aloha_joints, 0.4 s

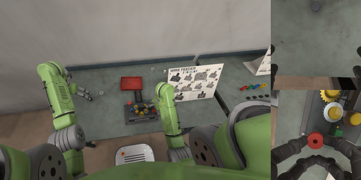R joints -1 -34 47 101 118 151 103, 353 -192 127, 0 0 -100, 96 27 0, 19, tips 19 -18 146, 18 17 145, -18 4 145, -18 -5 145. L joints 16 -22 89 44 122 146 -165, 467 311 224, 0 0 -100, 0 -100 0, 126, tips 18 74 147, 18 -74 147, -18 -74 147, -18 74 147. Torso joints 848. Base. Head -8 58. Camera 99 -9 830, 52 -7 -85, -14 -99 0
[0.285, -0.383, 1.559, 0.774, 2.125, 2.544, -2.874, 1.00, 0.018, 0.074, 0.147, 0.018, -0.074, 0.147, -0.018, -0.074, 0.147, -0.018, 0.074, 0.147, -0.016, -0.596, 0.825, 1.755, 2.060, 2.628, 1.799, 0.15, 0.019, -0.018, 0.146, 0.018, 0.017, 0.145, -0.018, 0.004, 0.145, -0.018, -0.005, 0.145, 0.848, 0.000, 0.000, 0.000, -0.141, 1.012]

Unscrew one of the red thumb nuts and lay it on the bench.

[0.286, -0.381, 1.557, 0.773, 2.125, 2.543, -2.874, 1.00, 0.018, 0.074, 0.147, 0.018, -0.074, 0.147, -0.018, -0.074, 0.147, -0.018, 0.074, 0.147, -0.044, -0.656, 0.972, 1.627, 2.137, 2.527, 1.307, 0.03, 0.018, 0.016, 0.125, 0.018, -0.029, 0.114, -0.018, -0.038, 0.107, -0.018, 0.038, 0.109, 0.847, 0.000, 0.000, 0.000, -0.143, 1.009]
